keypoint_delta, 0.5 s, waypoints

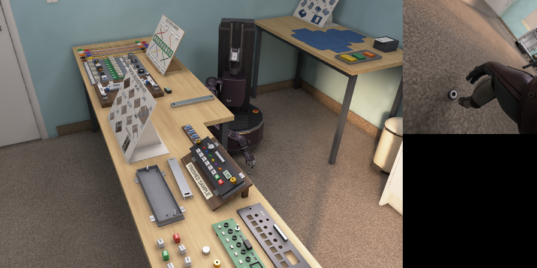R 350 1625 2041, 0 100 0, 61 0 -79, 41, tips 13 13 104, 20 66 106, 5 66 105, -9 34 55, -18 33 50. Base. Camera 1707, 0 55 83, 100 0 0

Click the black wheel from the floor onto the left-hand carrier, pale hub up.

R501526497496499504502500497t500500500i500500500r500500499l500500500 B500500500
